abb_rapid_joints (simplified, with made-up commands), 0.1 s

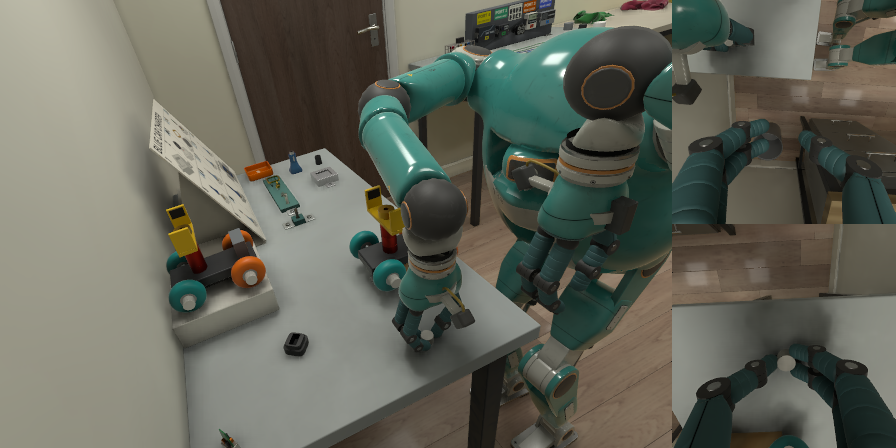R joints 123 7 -85 59 100 -87 77, 467 163 17, 1 -8 -100, 100 0 1, 11, tips 0 -14 145, 12 13 146, -12 14 146. L joints 91 95 -41 130 114 -100 63, 359 281 154, 0 0 -100, -100 -1 0, 30, tips 0 24 146, 12 -23 147, -12 -23 147. Torso joints 411. Base. Camera 679 493 489, -24 -80 -54, -91 38 -16
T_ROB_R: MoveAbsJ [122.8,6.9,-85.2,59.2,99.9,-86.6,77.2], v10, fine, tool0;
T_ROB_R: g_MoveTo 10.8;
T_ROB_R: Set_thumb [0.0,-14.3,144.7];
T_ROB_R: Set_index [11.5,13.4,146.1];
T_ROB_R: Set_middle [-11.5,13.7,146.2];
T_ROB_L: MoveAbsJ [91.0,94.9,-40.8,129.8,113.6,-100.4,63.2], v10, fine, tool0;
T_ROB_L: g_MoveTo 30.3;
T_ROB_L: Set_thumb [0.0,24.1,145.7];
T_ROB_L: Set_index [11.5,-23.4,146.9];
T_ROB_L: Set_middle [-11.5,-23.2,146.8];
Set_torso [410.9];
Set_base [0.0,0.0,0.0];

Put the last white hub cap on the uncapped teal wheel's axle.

T_ROB_R: MoveAbsJ [123.0,7.0,-85.1,59.2,100.0,-86.9,77.2], v10, fine, tool0;
T_ROB_R: g_MoveTo 0.0;
T_ROB_R: Set_thumb [0.0,-3.4,140.4];
T_ROB_R: Set_index [11.5,5.3,143.6];
T_ROB_R: Set_middle [-11.5,4.6,142.9];
T_ROB_L: Set_thumb [0.0,24.2,145.7];
T_ROB_L: Set_index [11.5,-23.3,147.0];
T_ROB_L: Set_middle [-11.5,-23.1,146.9];
Set_base [0.0,-0.2,0.0];
